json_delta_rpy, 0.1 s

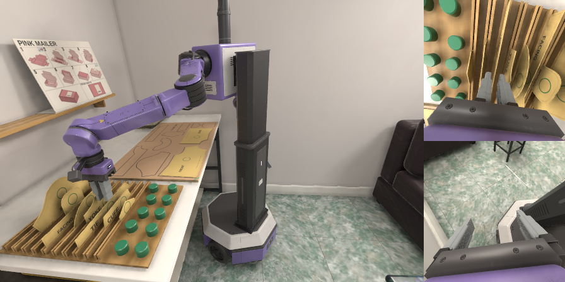R -79 -293 466, -65 14 -75, -1 98 19, 94. L 11 751 888, 1 0 -100, 86 50 1, 17. Base. Camera -599 924 1286, 59 -70 -41, -78 -62 -7

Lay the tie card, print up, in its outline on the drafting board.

{"left": {"position": {"x": 0.1, "y": 0.2, "z": -10.3}}}
